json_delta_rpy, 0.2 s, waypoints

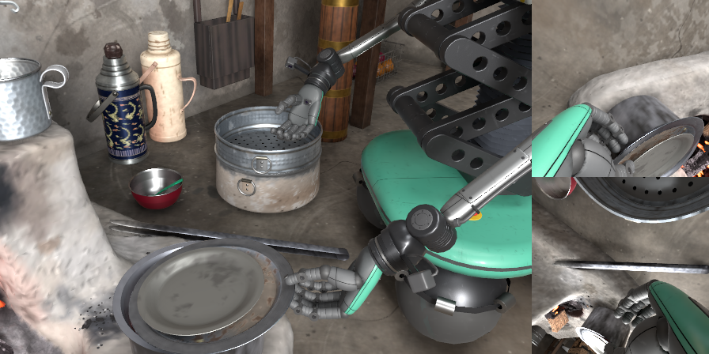R 431 -142 220, 62 78 7, 10 1 -99, 34, tips 15 22 124, 21 72 125, 4 71 125, -12 72 122, -28 74 109. L 445 344 153, 98 -20 -8, 5 -14 99, 20, tips 15 -29 124, 21 -66 125, 4 -62 125, -13 -61 122, -28 -63 109. Camera 524 879 668, -6 -86 -51, -100 6 1

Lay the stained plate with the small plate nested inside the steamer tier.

{"right": {"position": {"x": -0.1, "y": 0.0, "z": -0.1}, "thumb": {"thumb_x": 0.1, "thumb_y": -0.1, "thumb_z": 0.0}, "index": {"index_x": 0.0, "index_y": 0.2, "index_z": 0.0}, "middle": {"middle_x": 0.0, "middle_y": -0.2, "middle_z": -0.3}, "ring": {"ring_x": 0.0, "ring_y": -0.4, "ring_z": 0.0}, "little": {"little_x": 0.1, "little_y": -0.1, "little_z": 0.0}}, "left": {"position": {"x": 11.1, "y": -1.9, "z": -1.4}, "rotation": {"roll": 0.0, "pitch": 0.1, "yaw": 0.0}, "grip": 0.13, "thumb": {"thumb_x": 0.0, "thumb_y": -4.0, "thumb_z": 0.0}, "index": {"index_x": 0.0, "index_y": 2.1, "index_z": 0.0}, "middle": {"middle_x": 0.0, "middle_y": 5.0, "middle_z": 0.0}, "ring": {"ring_x": 0.0, "ring_y": 5.0, "ring_z": 0.0}, "little": {"little_x": 0.0, "little_y": 6.0, "little_z": 0.0}}}
